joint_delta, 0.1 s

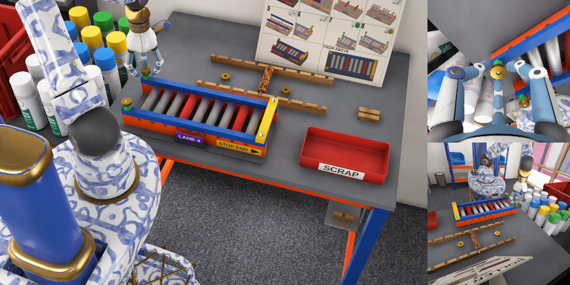R joints -61 42 -63 112 46 57 125, 466 101 103, -2 0 -100, -86 -51 1, 34, tips 0 -26 146, 21 12 147, -23 12 146. Torso joints 539. Base. Camera -529 -518 1077, 61 25 -75, 36 -93 -1

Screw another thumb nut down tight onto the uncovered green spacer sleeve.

R539453567501438463245505t500498500i503502500m499501500
